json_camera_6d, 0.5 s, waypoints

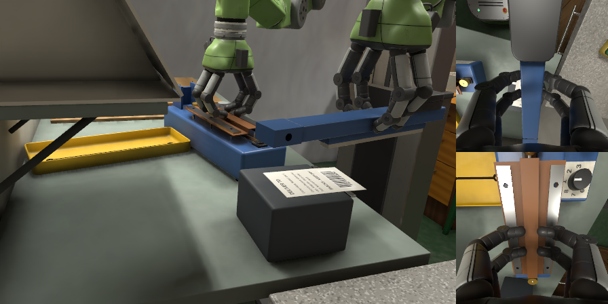R -4 -70 786, -5 94 35, 85 -14 51, 16, tips 20 -16 130, 18 15 130, -18 15 130, -18 -16 130. L 196 -47 535, -5 94 35, 52 32 -79, 29, tips 18 22 146, 18 -23 146, -18 -23 146, -18 22 146. Base. Camera 292, 5 -94 -35
{"right": {"position": [-0.004, -0.070, 0.786], "rotation": [-0.522, -0.324, 0.789, 0.851, -0.139, 0.506], "gripper": 0.016, "thumb": [0.020, -0.016, 0.130], "index": [0.018, 0.015, 0.130], "middle": [-0.018, 0.015, 0.130], "ring": [-0.018, -0.016, 0.130]}, "left": {"position": [0.196, -0.047, 0.535], "rotation": [0.856, -0.139, 0.498, 0.515, 0.323, -0.794], "gripper": 0.029, "thumb": [0.018, 0.022, 0.146], "index": [0.018, -0.023, 0.146], "middle": [-0.018, -0.023, 0.146], "ring": [-0.018, 0.022, 0.146]}, "base": [0.000, 0.000, 0.000]}

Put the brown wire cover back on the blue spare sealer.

{"right": {"position": [-0.005, -0.059, 0.791], "rotation": [-0.521, -0.323, 0.790, 0.852, -0.137, 0.506], "gripper": 0.001, "thumb": [0.019, -0.006, 0.122], "index": [0.019, -0.002, 0.119], "middle": [-0.017, -0.002, 0.120], "ring": [-0.017, 0.002, 0.119]}, "left": {"position": [0.196, -0.049, 0.535], "rotation": [0.856, -0.138, 0.499, 0.515, 0.323, -0.794], "gripper": 0.014, "thumb": [0.018, -0.011, 0.129], "index": [0.019, 0.023, 0.118], "middle": [-0.017, 0.023, 0.119], "ring": [-0.017, -0.024, 0.118]}, "base": [0.001, 0.000, 0.000]}
